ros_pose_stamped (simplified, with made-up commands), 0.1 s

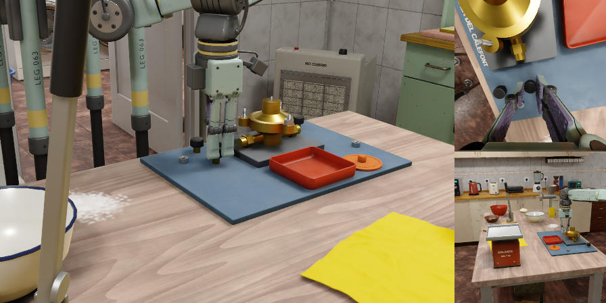R 669 -67 43, 0 0 -100, 95 -30 0, 21. Camera 1341 -631 371, -70 61 -36, 65 76 2
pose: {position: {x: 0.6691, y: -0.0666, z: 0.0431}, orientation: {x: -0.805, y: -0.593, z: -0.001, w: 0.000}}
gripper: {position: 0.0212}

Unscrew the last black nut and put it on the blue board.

pose: {position: {x: 0.6693, y: -0.0664, z: 0.0423}, orientation: {x: -0.805, y: -0.593, z: 0.000, w: 0.000}}
gripper: {position: 0.0314}
